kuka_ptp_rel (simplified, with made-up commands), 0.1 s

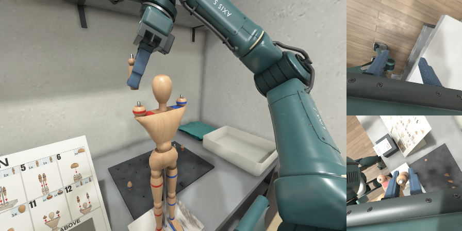R joints 139 48 -90 88 -46 102 -15, 386 -192 430, 15 39 -91, 93 -36 0, 19. L joints 126 4 99 126 -115 -61 -25, 182 511 101, 1 0 -100, 99 10 1, 66. Torso joints 294. Base. Head -40 20. Camera 101 -60 463, 72 -60 -34, -64 -77 0

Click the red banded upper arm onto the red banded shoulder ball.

R: PTP_REL {A1 0.44, A2 0.46, A3 0.42, A4 1.65, A5 0.56, A6 -0.30, A7 1.40}
R: GRIP(0.0)
